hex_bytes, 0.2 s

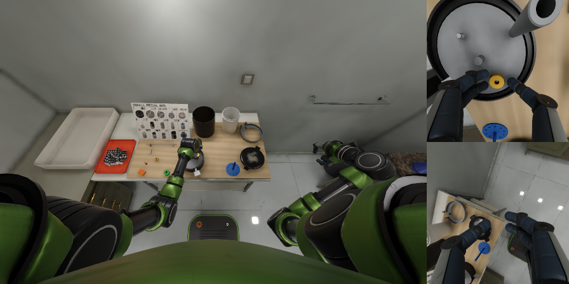R 497 606 302, 15 94 31, 45 22 -87, 24, tips 0 -21 145, 12 20 146, -12 20 146. L -112 894 455, -2 100 -4, 36 5 93, 31, tips 0 25 145, 12 -24 146, -12 -23 146. Base. Head 0 58. Camera 1822, 0 85 53, 100 0 0

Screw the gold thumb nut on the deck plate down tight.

800800800800800800CDF800800800800800800800800800800800800800800800C01800800800800800800800800800800800800800800
